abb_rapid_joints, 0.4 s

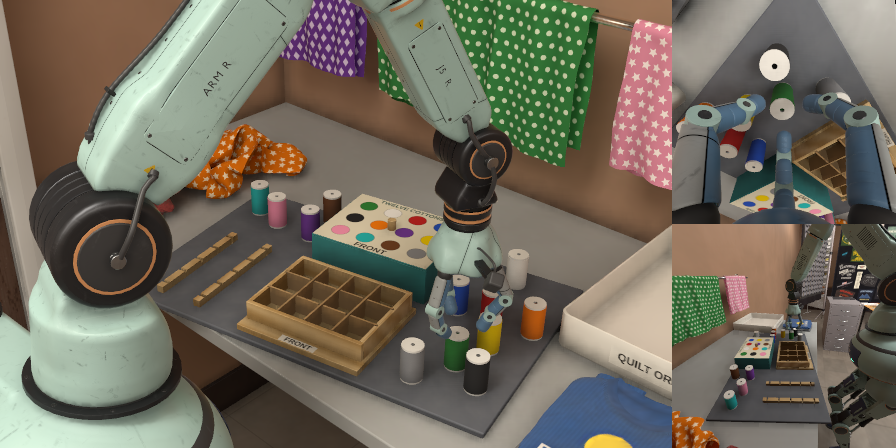R joints 20 29 116 5 28 -143, 401 -155 876, 1 0 -100, -48 88 -1, 44, tips 0 -30 147, 26 15 147, -26 15 147. Torso joints 286. Base. Camera -447 -712 1603, 64 59 -50, 68 -74 0
MoveAbsJ [20.2,29.2,115.6,5.1,28.1,-142.9], vmax, fine, tool0;
g_MoveTo 44.0;
Set_thumb [0.0,-30.0,146.7];
Set_index [25.9,15.0,146.7];
Set_middle [-26.1,14.9,146.7];
Set_torso [286.1];
Set_base [0.0,0.0,0.0];

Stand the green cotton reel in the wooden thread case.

MoveAbsJ [19.3,30.4,115.0,5.0,27.5,-142.9], vmax, fine, tool0;
g_MoveTo 44.1;
Set_thumb [0.0,-30.1,146.7];
Set_index [26.5,15.4,146.6];
Set_middle [-26.2,14.9,146.6];
